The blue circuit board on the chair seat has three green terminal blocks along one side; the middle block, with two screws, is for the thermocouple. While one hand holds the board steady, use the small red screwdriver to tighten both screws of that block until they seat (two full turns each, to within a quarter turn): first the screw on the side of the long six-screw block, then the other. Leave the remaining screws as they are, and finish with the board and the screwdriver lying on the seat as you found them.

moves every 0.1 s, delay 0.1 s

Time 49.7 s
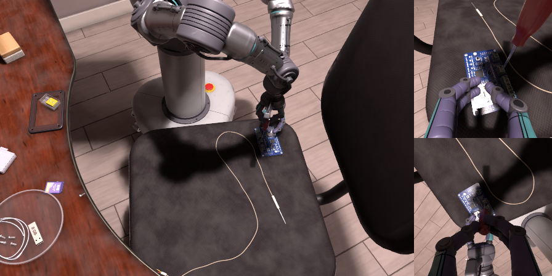C558 R543682378499600495403500525006t500491595i508506596m492511596e504602370 L549706385491564424401500513004t500508597i508492596m492493597e548647463

Rt500514492i500492496m500484492
R500502500t500516490i500490495m500483491 Lm500492503
Rt500518489i500489494m500481490
Rt500519488i500488494
R500501500499500501500t500521486i500486493m500478488
R502501503497500503500
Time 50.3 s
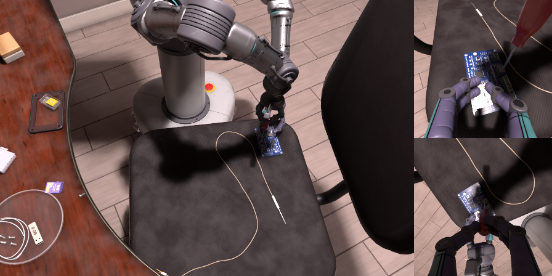C558 R543682378499600495403500525005t500492594i508506595m492510596e504602370 L549706385490564424401500513004t500508597i508492596m492493596e548647463

R504502506495501505500
R503501504496505503500
R501501500498508500500
R497501496502506497500
R494501494506502494500
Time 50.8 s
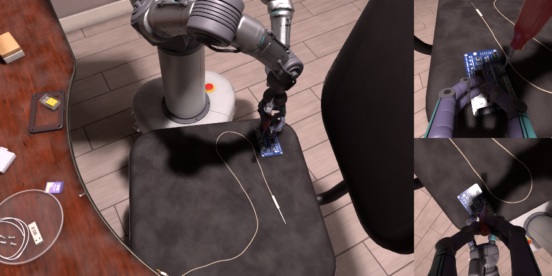C558 R543682379496600491406499533004t500492594i508506595m492510596e507601373 L549706385490564424401500513004t500508597i508492596m492493596e548647463

R492501493508500492500
R492501493507499492500
R495501496504496495500 Lm500491503
R498501499501491498500
R500501500500489499500
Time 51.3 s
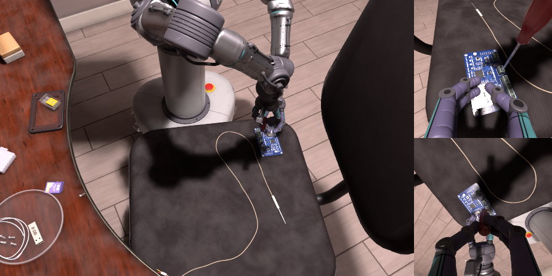C558 R541682376506600501404506527004t500492594i508506595m492510596e498602366 L549706385490564424401500513004t500508597i508492596m492493596e548647463

R501501500499491500500
R503501503497498504500
R506501505495505506500
R505501504496505505500 Lm500491504
R502501501498502502500
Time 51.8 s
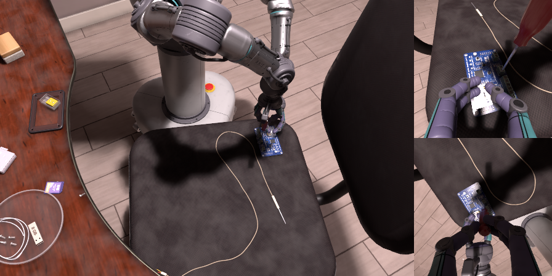C558 R542682378500600496403501524004t500492594i508506595m492510596e503601370 L549706385490564424401500513004t500508597i508492596m492493596e548647463

R500501500t500520488
hold
hold
R500500500 L499502500m500490503
R500498500
Rt500518489i500489494m500480489
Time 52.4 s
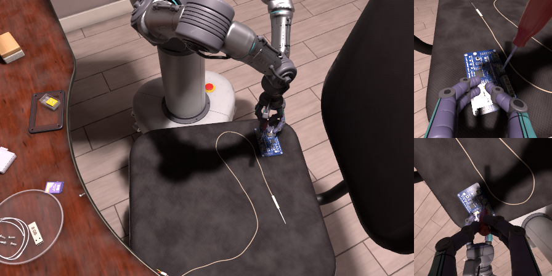C558 R542682378500600495403501525004t500492594i508505596m492510596e503601370 L549706385490564424401500513004t500508597i508492596m492493597e548647463

R500499500t500513493i500493496m500484492
hold
hold
Rt500515493i500492497m500483492
hold
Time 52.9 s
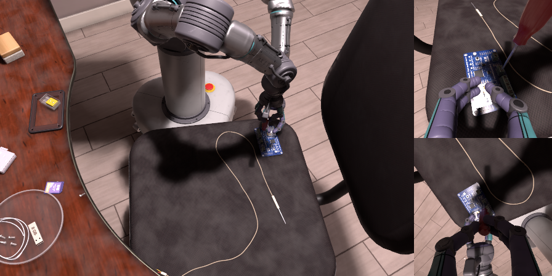C558 R542682378500600495403501525005t500492595i508506595m492510596e503601370 L549706385490564424401500513004t500508597i508492596m492492597e548647463

Rt500516491i500491496m500483491
hold
Rt500513493i500493497m500484493
R499501500 Lm500491502
Rt500512494m500485493
R500501499t500513493m500484492
Rt500515491i500491495m500483491
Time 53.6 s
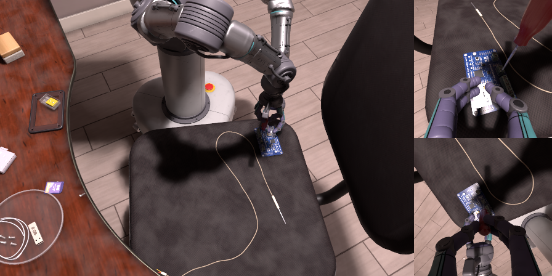C558 R542682378500600495403501525005t500492595i508506596m492511596e503601370 L549706385490564424401500513004t500508597i508492596m492492597e548647463

Rt500517490i500489495m500481490
Rt500518489i500489494 L500503500
Rt500519488i500488494m500480489
Rm500479489
hold
Rt500519488i500487493m500479488 Lm500492503
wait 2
R501501499
R501502499
R500502500
hold
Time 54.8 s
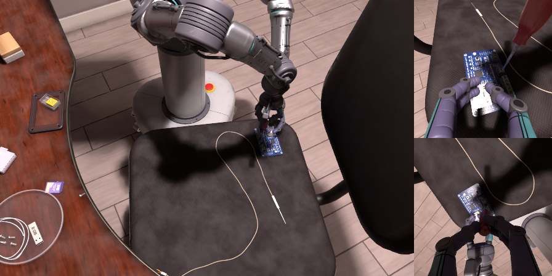C558 R542682378500600495403501525004t500492594i508505595m492510596e503601370 L549706385490564424401501513004t500508597i508492596m492492596e548647463

R500503500t500520487m500478488
Lm500493504
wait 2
R503502502497500503500
R506502505494500507500 Lm500492503
R507503507493501508500 L500502500
R507503506494499507500
